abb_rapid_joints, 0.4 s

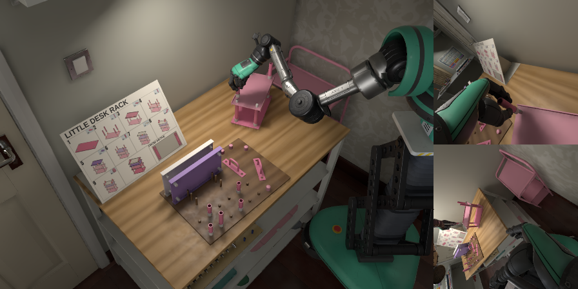R joints 8 55 -32 118 -81 56 -119, 306 -51 255, -49 86 -13, 64 26 -72, 96, tips 15 -12 123, 21 106 124, 4 106 125, -13 107 122, -28 104 102. L joints 3 46 15 88 3 -101 86, 343 644 201, -2 6 -100, 29 -95 -7, 7, tips 15 -35 124, 24 -58 126, 6 -56 125, -10 -43 56, -22 -42 51. Torso joints 380. Base. Camera -848 728 1152, 68 0 -74, -1 -100 -1
T_ROB_R: MoveAbsJ [8.4,54.6,-31.8,118.4,-80.9,56.4,-119.4], vmax, fine, tool0;
T_ROB_R: g_MoveTo 96.0;
T_ROB_R: Set_thumb [15.0,-12.1,123.1];
T_ROB_R: Set_index [21.1,105.7,124.2];
T_ROB_R: Set_middle [4.0,106.3,125.3];
T_ROB_R: Set_ring [-12.5,106.7,121.6];
T_ROB_R: Set_little [-28.1,104.4,102.2];
T_ROB_L: MoveAbsJ [2.7,46.1,15.3,87.6,2.8,-101.3,86.2], vmax, fine, tool0;
T_ROB_L: g_MoveTo 6.8;
T_ROB_L: Set_thumb [15.0,-35.3,123.9];
T_ROB_L: Set_index [24.1,-57.9,125.6];
T_ROB_L: Set_middle [5.9,-56.5,124.7];
T_ROB_L: Set_ring [-9.8,-43.4,55.6];
T_ROB_L: Set_little [-22.1,-41.9,50.7];
Set_torso [380.1];
Set_base [0.0,0.0,0.0];

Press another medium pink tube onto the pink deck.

T_ROB_R: Set_thumb [14.9,-12.0,123.1];
T_ROB_L: MoveAbsJ [2.4,45.8,15.4,87.6,2.7,-100.9,86.4], vmax, fine, tool0;
T_ROB_L: g_MoveTo 0.0;
T_ROB_L: Set_thumb [17.0,-48.3,119.8];
T_ROB_L: Set_index [22.7,-50.2,122.9];
T_ROB_L: Set_middle [5.8,-52.6,122.9];
T_ROB_L: Set_ring [-9.9,-43.0,55.6];
T_ROB_L: Set_little [-21.8,-41.9,50.7];
Set_base [-0.1,0.1,0.0];
